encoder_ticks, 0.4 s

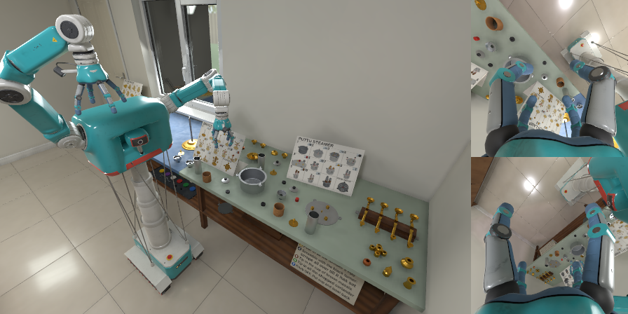R joints 149 56 -104 69 142 -115 -45, 365 -209 724, 0 0 -100, 0 100 0, 126, tips 0 -73 123, 72 0 123, 0 72 123, -72 0 123. L joints 114 52 -99 80 -60 86 -41, 513 206 452, 0 0 -100, 7 -100 0, 76, tips 0 48 124, 41 0 124, 0 -41 124, -41 0 124. Torso joints 540. Base. Camera 1128 -486 970, -51 66 -55, 79 61 0
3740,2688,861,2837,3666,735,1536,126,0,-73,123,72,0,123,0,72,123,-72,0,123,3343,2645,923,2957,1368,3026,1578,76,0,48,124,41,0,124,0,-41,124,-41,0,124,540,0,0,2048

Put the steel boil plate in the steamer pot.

3741,2688,861,2838,3666,736,1537,126,0,-73,123,72,0,123,0,72,123,-72,0,123,3276,2716,884,3060,1309,2926,1620,48,0,31,124,29,0,124,0,-29,124,-29,0,124,541,0,0,2048
